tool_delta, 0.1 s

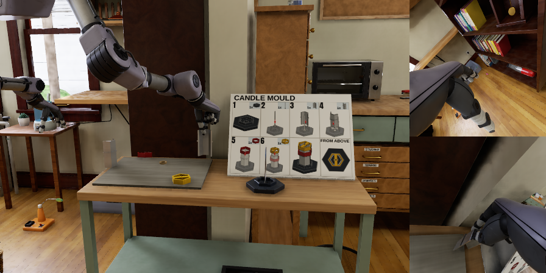R -3 314 1380, 1 100 6, 64 -5 77, 0, tips 14 39 124, 21 51 126, 5 45 63, -12 42 56, -28 40 51. L -676 348 1630, 0 100 0, -48 0 -88, 96, tips 15 12 123, 26 -105 124, 5 -106 125, -16 -106 122, -40 -102 103. Base. Camera 443, 0 24 97, 100 2 0

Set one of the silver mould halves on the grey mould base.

R498496471501500507500t503510497i500492497m500500500r500500500l500500500 L500500500 B500500500
